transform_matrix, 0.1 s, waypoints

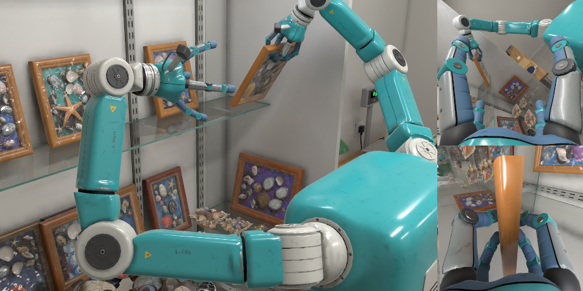R 476 -290 619, 59 1 -81, 58 -70 41, 24, tips 0 -24 121, 13 0 120, 0 13 120, -25 0 121. L 309 195 635, -20 -97 -15, -98 21 -2, 126, tips 0 73 123, 73 0 123, 0 -73 123, -73 0 123. Camera -346 929 837, 61 -72 -32, -76 -65 1
right matrix: 0.566 0.576 0.590 0.476 0.710 -0.704 0.007 -0.290 0.420 0.415 -0.807 0.619; gripper: 0.024; thumb: 0.000 -0.024 0.121; index: 0.013 0.000 0.120; middle: 0.000 0.013 0.120; ring: -0.025 0.000 0.121
left matrix: -0.050 -0.978 -0.204 0.309 -0.138 0.210 -0.968 0.195 0.989 -0.020 -0.146 0.635; gripper: 0.126; thumb: 0.000 0.073 0.123; index: 0.073 0.000 0.123; middle: 0.000 -0.073 0.123; ring: -0.073 0.000 0.123

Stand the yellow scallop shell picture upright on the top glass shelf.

right matrix: 0.571 0.573 0.588 0.565 0.707 -0.707 0.003 -0.327 0.418 0.414 -0.809 0.613; gripper: 0.010; thumb: 0.001 -0.006 0.112; index: -0.010 0.004 0.103; middle: 0.004 -0.010 0.104; ring: 0.001 0.004 0.107
left matrix: -0.050 -0.978 -0.205 0.310 -0.138 0.210 -0.968 0.195 0.989 -0.020 -0.146 0.635
